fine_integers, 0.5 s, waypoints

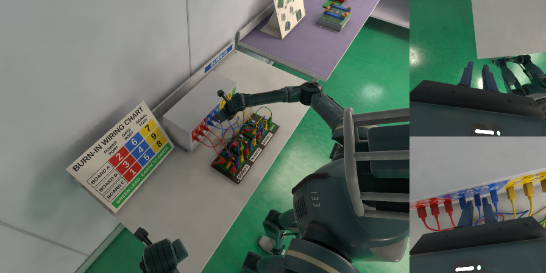R 606 -281 120, 50 -4 -86, -7 -100 0, 22. L 381 380 292, 8 -3 -100, -38 -92 0, 22. Base. Camera 251 398 1055, 30 -48 -82, -84 -54 1
60591,-28109,12010,30087,-1090,8101,2191,38055,38018,29237,30660,-6079,1296,2194,0,0,0

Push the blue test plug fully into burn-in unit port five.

61306,-28188,10272,30078,-1079,8112,2191,38053,38020,29238,30659,-6078,1298,2194,8,-1,1
